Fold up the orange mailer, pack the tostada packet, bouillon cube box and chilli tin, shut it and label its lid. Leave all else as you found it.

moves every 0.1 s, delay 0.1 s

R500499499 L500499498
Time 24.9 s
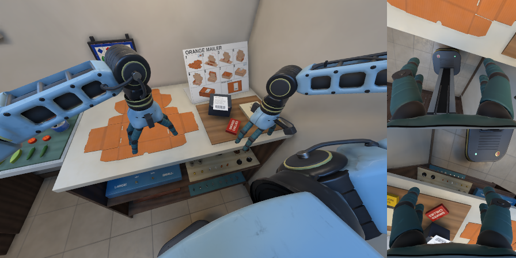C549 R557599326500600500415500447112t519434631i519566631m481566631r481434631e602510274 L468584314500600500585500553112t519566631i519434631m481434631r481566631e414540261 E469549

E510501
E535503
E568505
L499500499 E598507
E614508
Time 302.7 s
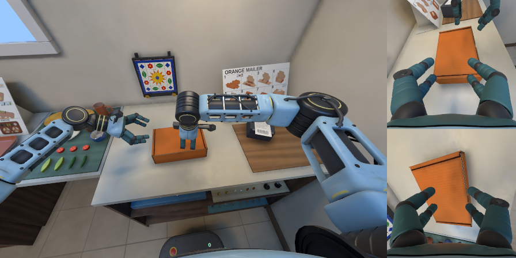C548 R495609336498596529493529405058t519463631i519537631m481536631r481463631e572555310 L448605342580554525516521404060t519537631i519461631m481462631r481540631e384576254 E492548

R558494515482560507500 L533513524484493510500t500488500i500512500m500512500r500488500
R559496514483561508500e535502487 L533512525t500487500i500512500m500512500r500488500
R559496513487562507500e535503485 L528510521t500487500i500513500m500512500r500487500
R559496513491562505500e535502483 L522508516t500494500i500513500m500512500r500487500
R559496512495563503500e535500481 L514505509t500494500i500506500m500505500r500492500
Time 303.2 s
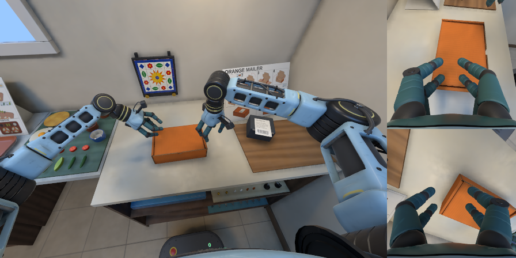C548 R520606342501600504417503445058t519463631i519537631m481536631r481463631e586556305 L460611352569571517524500403021t519517632i519479632m481480631r481521632e394574270 E492548

R559497512497563501500 Li500506500m500506500r500494500
R560496512499563500500 Lt500496498i500505498m500504498r500495498
R559496512500563500500 Lt500492496i500513495m500512495r500488495
R560496512501563500500 Lt500499500i500502500m500501500r500498500
R559497512502563501500
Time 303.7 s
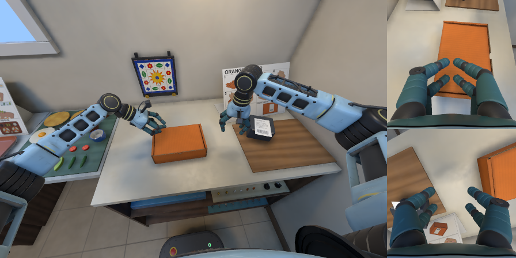C548 R541605347500600500402500521058t519463631i519537631m481536631r481463631e600556297 L462612354569571517525500403006t519511630i519489630m481489630r481511630e397575273 E492548

R559497512504563502500
R559497512506563503500e526496473 Lm500498501
R559496512508562503500e523496474 Lt500501500
R558496511509562502500e520495476
R554497510509558502500
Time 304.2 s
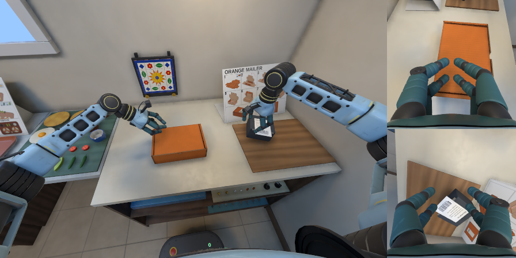C548 R568604353499600508462492592058t519463631i519537631m481536631r481463631e610555286 L462612354569571517525500403007t519512631i519488631m481488631r481511631e397575272 E492548

R548499509509553502500
R537507506510541501500
R525516503512528500500
R513520500511515499500
R505519498509507498500
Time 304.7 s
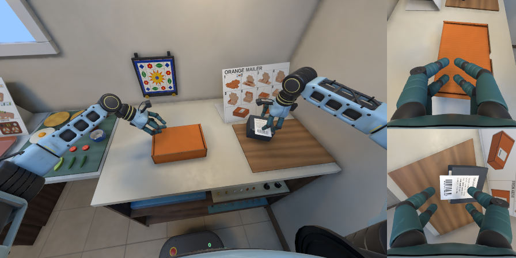C548 R584607357505598520522479595058t519463631i519537631m481536631r481463631e616555278 L462612354569571517525500403008t519512631i519488631m481488631r481511631e397575273 E492548

R501512498506502499500
hold
hold
hold
hold
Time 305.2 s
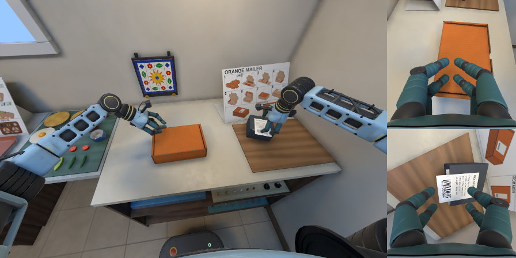C548 R585611357507596527525472593058t519463631i519537631m481536631r481463631e618556275 L462612354569571517525500403008t519512631i519488631m481488631r481511631e397575273 E492548

hold
hold
R498500498 L498499498
hold
R498499498 L498499498
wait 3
R500508499
